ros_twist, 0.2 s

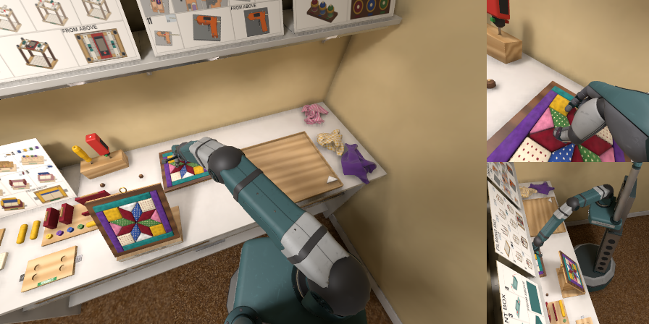R 509 611 41, -15 27 -95, 87 49 1, 23, tips 15 20 124, 15 74 125, 7 43 73. Base. Head 9 56. Camera 10 184 864, 55 9 -83, 15 -99 0

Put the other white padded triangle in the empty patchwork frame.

twist: {linear: {x: -0.002, y: -0.005, z: 0.017}, angular: {x: 0.00, y: 0.00, z: 0.00}}
gripper: {position: 0.023}
thumb: {thumb_x: 0.000, thumb_y: 0.006, thumb_z: 0.000}
index: {index_x: 0.000, index_y: 0.000, index_z: 0.000}
middle: {middle_x: 0.000, middle_y: 0.000, middle_z: 0.000}
cmd_vel: {linear: {x: 0.000, y: 0.000}, angular: {z: 0.00}}
head: {pan: 0.00, tilt: 0.00}
